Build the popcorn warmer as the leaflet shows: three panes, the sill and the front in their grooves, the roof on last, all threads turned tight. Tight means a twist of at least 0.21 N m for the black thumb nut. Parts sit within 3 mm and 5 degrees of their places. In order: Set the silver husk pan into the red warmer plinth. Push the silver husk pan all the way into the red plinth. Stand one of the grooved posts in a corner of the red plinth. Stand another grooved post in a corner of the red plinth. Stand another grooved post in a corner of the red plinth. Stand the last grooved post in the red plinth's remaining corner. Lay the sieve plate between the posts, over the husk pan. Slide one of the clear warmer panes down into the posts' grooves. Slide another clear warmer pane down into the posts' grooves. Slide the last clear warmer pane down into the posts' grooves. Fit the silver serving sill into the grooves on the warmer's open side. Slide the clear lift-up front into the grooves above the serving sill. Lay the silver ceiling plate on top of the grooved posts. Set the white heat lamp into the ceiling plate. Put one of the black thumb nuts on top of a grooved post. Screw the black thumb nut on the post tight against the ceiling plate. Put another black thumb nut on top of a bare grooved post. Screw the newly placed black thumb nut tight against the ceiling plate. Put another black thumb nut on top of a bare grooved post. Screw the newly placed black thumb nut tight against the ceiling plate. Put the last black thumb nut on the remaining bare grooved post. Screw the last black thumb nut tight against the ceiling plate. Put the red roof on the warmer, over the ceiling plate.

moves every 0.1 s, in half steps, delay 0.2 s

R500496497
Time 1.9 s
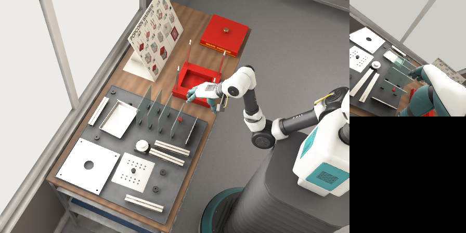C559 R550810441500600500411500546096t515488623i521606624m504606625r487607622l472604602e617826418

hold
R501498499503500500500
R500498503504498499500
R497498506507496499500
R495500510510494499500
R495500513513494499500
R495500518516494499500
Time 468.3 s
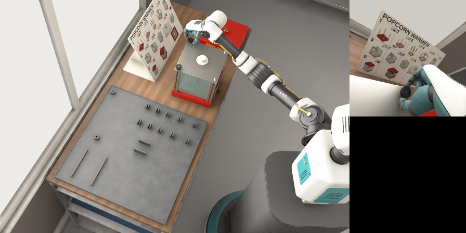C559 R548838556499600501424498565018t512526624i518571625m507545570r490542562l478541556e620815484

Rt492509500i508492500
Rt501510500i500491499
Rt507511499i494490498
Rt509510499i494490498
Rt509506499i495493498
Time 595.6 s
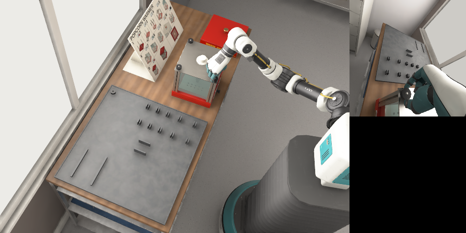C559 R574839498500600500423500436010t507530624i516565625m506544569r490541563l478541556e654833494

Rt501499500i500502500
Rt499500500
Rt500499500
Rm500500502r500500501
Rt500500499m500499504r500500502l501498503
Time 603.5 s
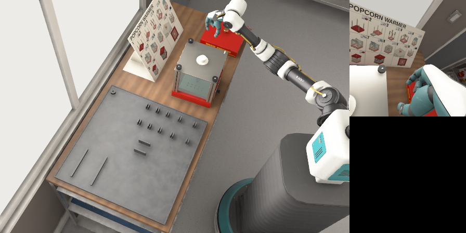C559 R561825555500599487441510580029t515516624i515577625m506544574r490540566l478539559e634817506

R500496497 B538488573
B539488577
B539489577
B539489576
B537489572
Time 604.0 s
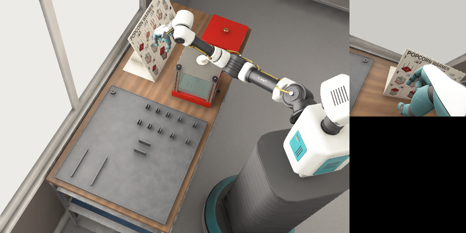C559 R499825523504599488421511561029t515516624i515577625m506544574r490540566l478539559e583817495

B533489566
B529490559
B525492550
B520494539
B514495528
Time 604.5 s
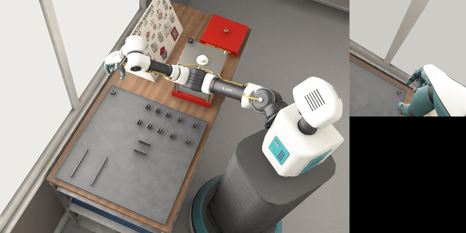C559 R455825482507599489409511540029t515516624i515577625m506544574r490540566l478539559e543817475

B508497516
hold
hold
hold
hold
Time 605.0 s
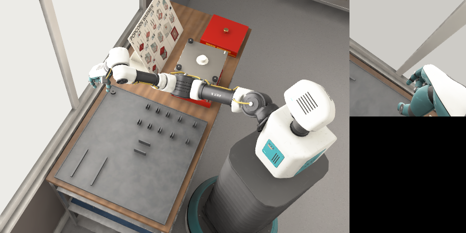C559 R446825471507599490407510535029t515516624i515577625m506544574r490540566l478539559e535817470

hold
hold
hold
hold
R505506509501502501500
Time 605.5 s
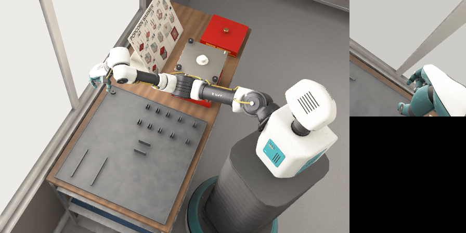C559 R446825471507599490407510535029t515516624i515577625m506544574r490540566l478539559e535817469

R507522519501506501500
R509544536503510500500
R511562550504514502500
R511580564506518503500
R512590571506520503500
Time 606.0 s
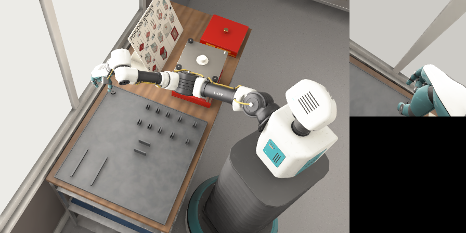C559 R447835478506599491410509542029t515516624i515577625m506544574r490540566l478539559e541818477

R513596575506522503500
R515598577507522504500
R513596575507522504500
R513596575507522504500
R514590567506520503500
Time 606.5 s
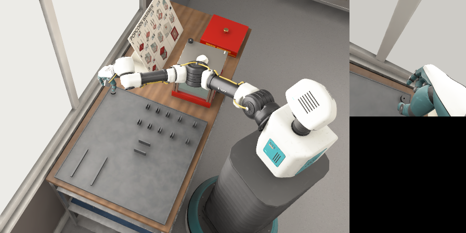C559 R450860498502600496419504559029t515516624i515577625m506544574r490540566l478539559e551819488

R511576556506518503500
R509554538504514502500
R506532524504508502500
R504512510
hold
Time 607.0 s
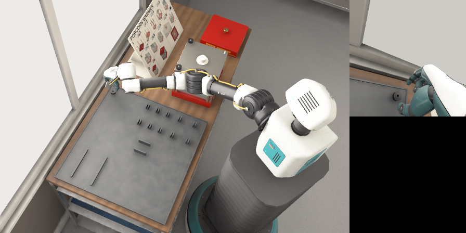C559 R451878512500600499428500569029t515516624i515577625m506544574r490540566l478539559e551828483

hold
hold
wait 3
R504494496
hold
hold
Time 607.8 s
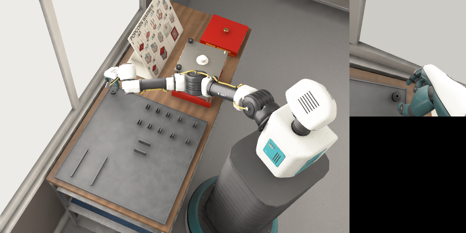C559 R451879512500600500428500570029t515516624i515577625m506544574r490540566l478539559e551828482

hold
R506502500
R504512499
R504524499
R504534499
R503538500
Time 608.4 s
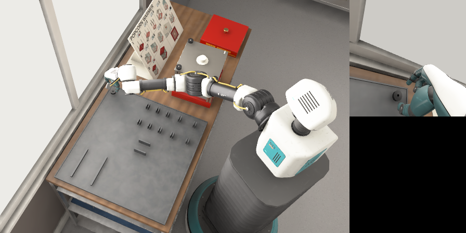C559 R452882512500600500428500570029t515516624i515577625m506544574r490540566l478539559e551830481

R504538499
R504528499
R504516499
R503504500
R506502497
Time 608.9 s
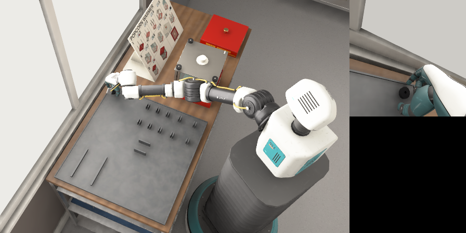C559 R451891512500600500428500570029t515516624i515577625m506544574r490540566l478539559e549833476

R506502497
Rt500506500i500495500
hold
hold
Rt500504500i500495500
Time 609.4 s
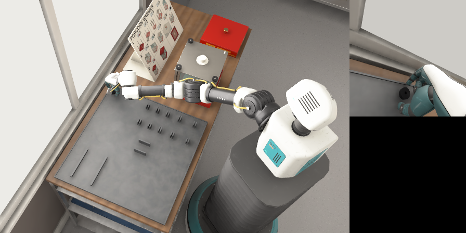C559 R451891512499600501428499569025t515520624i515576625m506544574r490540566l478539559e549833475

Rt500504500i500495500
hold
Rt500504500i500494500
Rt500504500
Rt500504500i500498500
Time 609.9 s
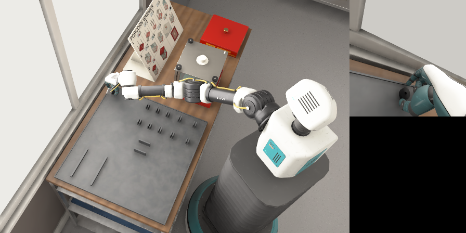C559 R451891512499600501428499569019t515526624i515576626m506544574r490540566l478539559e549833475

Rt500504500
Rt500504500
hold
Rt500503500
Rt500504500
